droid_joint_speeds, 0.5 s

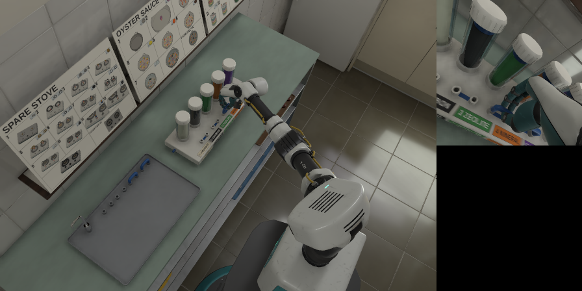R joints 33 42 47 51 -53 -28, 516 -601 86, 2 0 -100, 100 -8 2, 5, tips 15 36 124, 24 56 125, 6 57 125, -10 43 56, -22 41 51. Torso joints 452. Base. Camera 113 361 1485, 20 -47 -86, -86 -51 8

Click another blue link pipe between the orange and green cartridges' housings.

[0.04, -0.02, -0.10, 0.01, 0.03, -0.07, 1.00, 0.000, 0.000, 0.000, 0.000, 0.000, 0.000, 0.000, 0.000, 0.000, 0.000, 0.000, 0.000, 0.000, 0.000, 0.000, 0.000, 0.000, 0.000, 0.000]
